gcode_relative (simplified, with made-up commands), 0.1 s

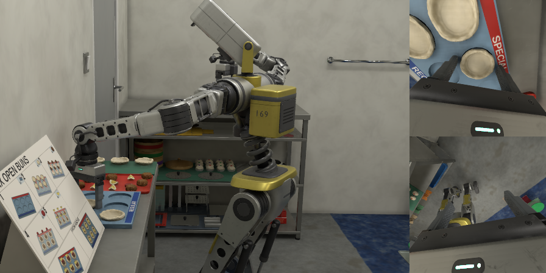R 275 -279 1135, 0 0 -100, -1 -100 0, 110. L 269 578 887, 0 0 -100, 100 -4 0, 85. Camera -813 1714 1429, 50 -84 -21, -86 -52 3

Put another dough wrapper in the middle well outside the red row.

T2 G91 G1 X0.9 Y-1.8 Z10.1
